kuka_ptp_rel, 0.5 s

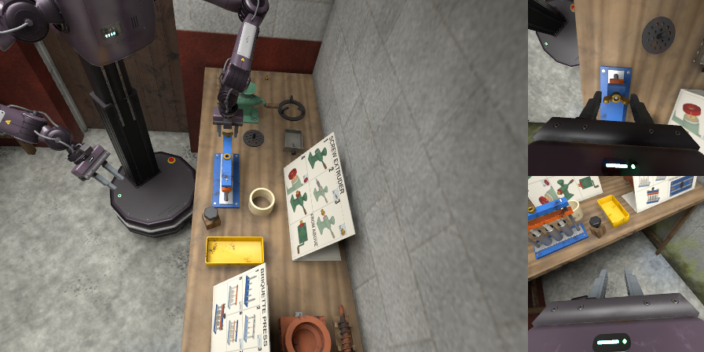R joints 19 92 -85 130 20 -21 -119, 354 -266 216, 66 26 -71, 38 -93 0, 31. L joints 70 42 -95 99 -74 -18 99, 427 173 183, 0 1 -100, 72 70 0, 52. Torso joints 930. Base. Camera 1013 -413 1162, -30 47 -83, 73 68 12

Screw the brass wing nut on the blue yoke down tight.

L: PTP_REL {A1 -0.07, A2 0.23, A3 0.10, A4 0.09, A5 0.13, A6 0.00, A7 0.02}
L: GRIP(32.8)
